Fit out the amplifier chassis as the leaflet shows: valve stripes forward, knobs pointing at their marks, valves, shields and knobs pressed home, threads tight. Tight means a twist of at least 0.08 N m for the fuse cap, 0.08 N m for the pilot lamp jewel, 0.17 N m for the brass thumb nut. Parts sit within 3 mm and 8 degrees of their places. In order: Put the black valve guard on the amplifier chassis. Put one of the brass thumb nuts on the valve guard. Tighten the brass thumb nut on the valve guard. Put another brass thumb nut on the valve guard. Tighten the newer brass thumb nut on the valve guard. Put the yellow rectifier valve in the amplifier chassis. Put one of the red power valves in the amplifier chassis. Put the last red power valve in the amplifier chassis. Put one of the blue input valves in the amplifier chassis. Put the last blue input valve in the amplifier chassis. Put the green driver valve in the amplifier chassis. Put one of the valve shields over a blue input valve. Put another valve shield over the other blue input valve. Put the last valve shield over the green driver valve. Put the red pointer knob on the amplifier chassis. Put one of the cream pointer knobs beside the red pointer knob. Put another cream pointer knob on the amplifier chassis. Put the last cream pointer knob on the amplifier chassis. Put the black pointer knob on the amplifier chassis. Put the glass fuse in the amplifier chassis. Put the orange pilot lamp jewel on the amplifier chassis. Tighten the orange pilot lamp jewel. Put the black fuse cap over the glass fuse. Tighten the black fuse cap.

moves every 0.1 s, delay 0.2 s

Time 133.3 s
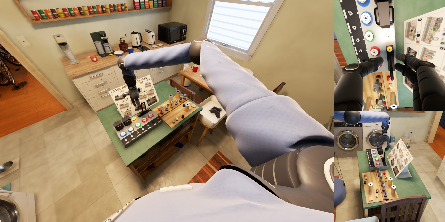C549 R441664412500600501446499584030t500473676i515525678m485525678e547551387 E483549

R550496540498478496500e492481498
R552506538497478496500e493497499
R552505538498478496500
R551503538498478496500
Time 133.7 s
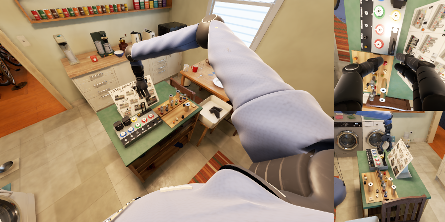C549 R458657426506600499426505567030t500473676i515525678m485525678e552533386 E483549

R550504537497478495500
R549511536497479496500e478508500
R545522533497481496500e476523502
R536536526498485497500e475535503
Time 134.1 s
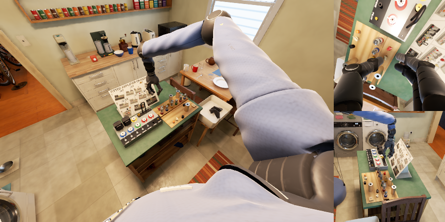C549 R476659440511599497410511543030t500473676i515525678m485525678e556531385 E483549

R522550514499492498500e468543503
R511555504501496499500
R503551499
R501543497501500500500
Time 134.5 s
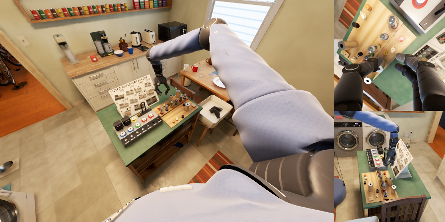C549 R493672454516599496403517519030t500473676i515525678m485525678e554538386 E483549

R501534497
R501525497e475535498
R502517498501500500500e478532498
R502510498e477524498
